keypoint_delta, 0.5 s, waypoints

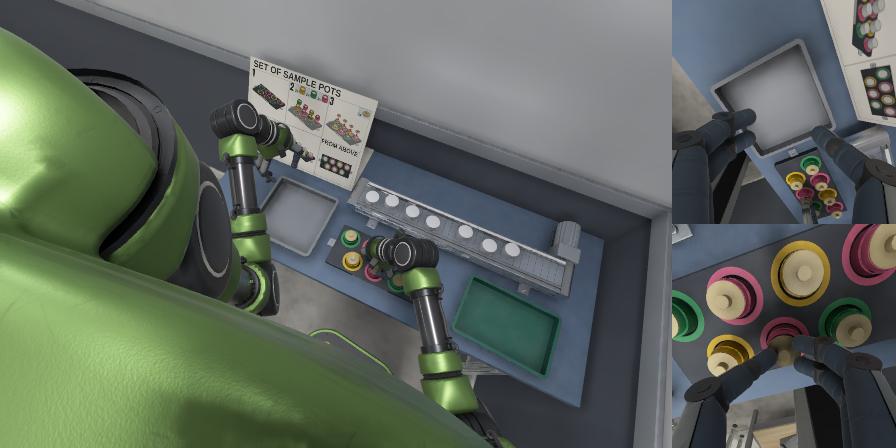R 114 869 275, 0 100 1, 79 0 -62, 15, tips 0 -15 143, 12 16 146, -12 16 146. L -146 725 503, 0 100 -1, 85 0 53, 53, tips 0 35 145, 12 -34 147, -12 -35 146. Base. Camera 928, 0 91 42, 100 0 0

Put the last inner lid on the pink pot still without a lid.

R500505500511499492488499510t500508497i500494498m500494498 L500500500504500502496500498t500500500i500499500m500499500 B500500500
